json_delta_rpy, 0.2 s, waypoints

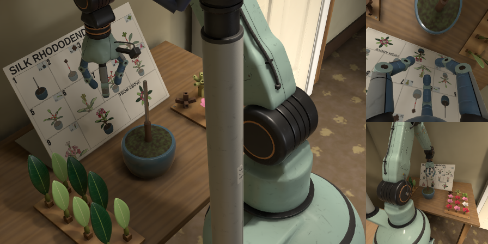R 474 -4 196, -2 2 -100, 14 99 2, 45, tips 0 -37 147, 24 14 147, -24 14 147. Base. Camera -371 667 1016, 49 -56 -66, -75 -66 0

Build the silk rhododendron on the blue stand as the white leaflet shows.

{"arm": {"position": {"x": -27.1, "y": -166.5, "z": -52.7}, "rotation": {"roll": -0.7, "pitch": -0.7, "yaw": -1.5}, "grip": 0.09, "thumb": {"thumb_x": 0.0, "thumb_y": 20.8, "thumb_z": -4.4}, "index": {"index_x": -16.5, "index_y": -9.6, "index_z": -6.3}, "middle": {"middle_x": 16.6, "middle_y": -9.5, "middle_z": -6.3}}, "base": {"forward": 0.0, "left": 0.3, "turn_left": 0.0}}
